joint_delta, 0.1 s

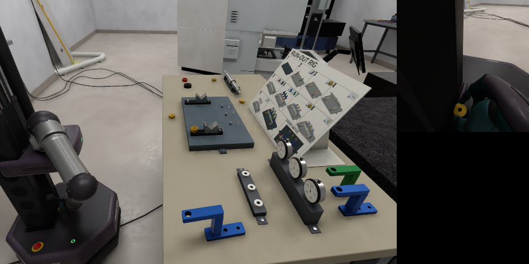R joints 57 109 -3 111 -5 9 -130, -25 15 274, -57 0 -82, 0 100 0, 11, tips 15 28 124, 16 65 125, 7 44 64, -9 40 58, -21 39 54. Torso joints 399. Base. Camera 509 -923 1331, 19 82 -55, 98 -20 4

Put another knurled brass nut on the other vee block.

R496496503503502502502489t501515496i501484495m500500501r500500500l500499500
